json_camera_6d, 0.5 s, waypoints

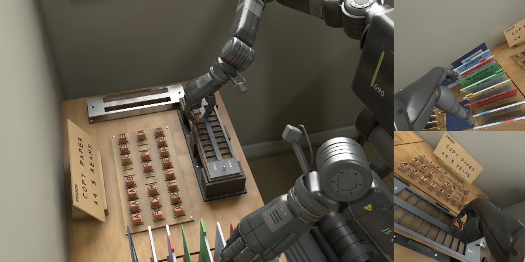R 6 -44 1272, 0 66 75, -98 16 -15, 14, tips 15 27 124, 16 67 125, 7 44 65, -10 42 57, -22 41 52. L 101 200 746, 0 66 75, 93 -28 25, 96, tips 15 12 123, 21 -106 124, 4 -106 125, -13 -107 122, -28 -104 102. Base. Camera 1015, 1 -66 -75
{"right": {"position": [0.006, -0.044, 1.272], "rotation": [0.218, 0.736, -0.641, -0.976, 0.161, -0.147], "gripper": 0.014, "thumb": [0.015, 0.027, 0.124], "index": [0.016, 0.067, 0.125], "middle": [0.007, 0.044, 0.065], "ring": [-0.010, 0.042, 0.057], "little": [-0.022, 0.041, 0.052]}, "left": {"position": [0.101, 0.200, 0.746], "rotation": [-0.373, -0.698, 0.611, 0.928, -0.281, 0.246], "gripper": 0.096, "thumb": [0.015, 0.012, 0.123], "index": [0.021, -0.106, 0.124], "middle": [0.004, -0.106, 0.125], "ring": [-0.013, -0.107, 0.122], "little": [-0.028, -0.104, 0.102]}, "base": [0.000, 0.000, 0.000]}

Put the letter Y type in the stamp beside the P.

{"right": {"position": [-0.012, -0.043, 1.222], "rotation": [0.218, 0.736, -0.641, -0.976, 0.160, -0.148], "gripper": 0.014, "thumb": [0.015, 0.026, 0.124], "index": [0.016, 0.067, 0.125], "middle": [0.007, 0.044, 0.070], "ring": [-0.010, 0.039, 0.062], "little": [-0.021, 0.038, 0.057]}, "left": {"position": [0.102, 0.200, 0.746], "rotation": [-0.374, -0.698, 0.611, 0.928, -0.278, 0.249], "gripper": 0.096, "thumb": [0.015, 0.012, 0.123], "index": [0.021, -0.106, 0.124], "middle": [0.004, -0.106, 0.125], "ring": [-0.013, -0.107, 0.122], "little": [-0.028, -0.104, 0.102]}, "base": [0.000, 0.000, 0.000]}
